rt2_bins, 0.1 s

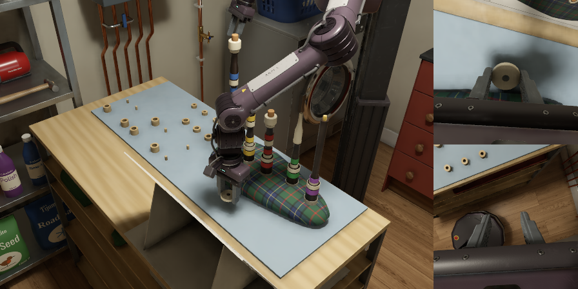R 407 -143 242, 30 17 -94, 50 -87 0, 45. L 381 552 57, 0 1 -100, 81 -59 0, 42. Base. Camera 336 1437 903, 7 -80 -60, -100 -8 0

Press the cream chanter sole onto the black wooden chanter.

0 128 128 128 128 128 128 150 121 137 143 128 128 128 181 128 128 128
